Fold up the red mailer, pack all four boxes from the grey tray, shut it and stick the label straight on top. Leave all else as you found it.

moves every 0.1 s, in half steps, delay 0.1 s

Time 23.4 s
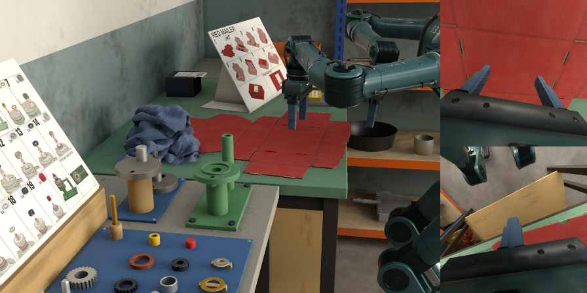C520 R608627625491599505457500410000e612564697 L553621616499600500458499409089e568575543

hold
hold
L501500503
hold
hold
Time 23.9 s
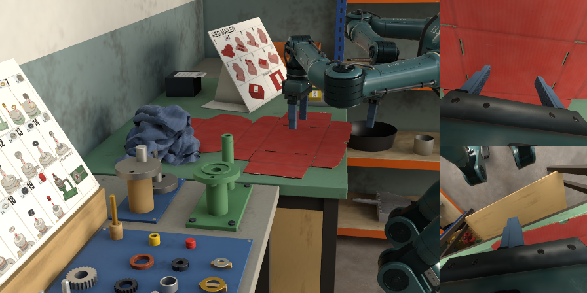C520 R608627625491599505457500409000e612564697 L553621616499600500458499409089e568575543

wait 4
B500500501
B503500511
B508499528
B512499541
B512499542
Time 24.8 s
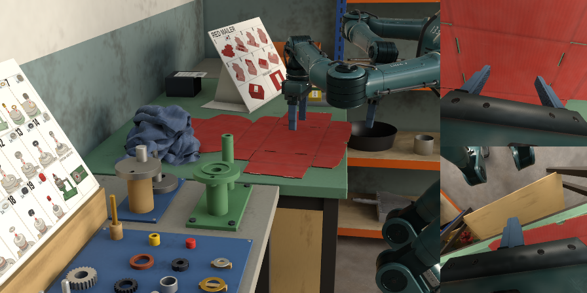C520 R606627623490599504461500408000e608564695 L552620612499600500461499408089e569575540

B509499530
L502498501
hold
hold
